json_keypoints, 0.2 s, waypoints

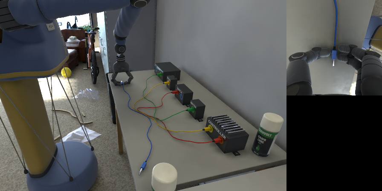R 527 69 1, 1 0 -100, -99 -15 -1, 19, tips 0 -22 158, 15 20 159, -15 20 159. Base. Camera 583 -1172 571, 7 88 -47, 100 -7 1
{"arm": {"points": [525.9, 68.5, 121.1, 546.2, 71.5, 1.3, 507.3, 65.8, 1.0], "thumb": [0.0, -21.7, 157.7], "index": [15.2, 20.4, 158.9], "middle": [-15.2, 19.9, 158.9]}, "base": [0.0, 0.0, 0.000]}

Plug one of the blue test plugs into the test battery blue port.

{"arm": {"points": [525.9, 68.3, 120.1, 547.6, 71.5, 0.3, 506.0, 65.3, 0.0], "thumb": [0.0, -21.8, 158.9], "index": [15.2, 20.0, 160.2], "middle": [-15.2, 20.1, 160.1]}, "base": [-0.1, 0.0, 0.000]}
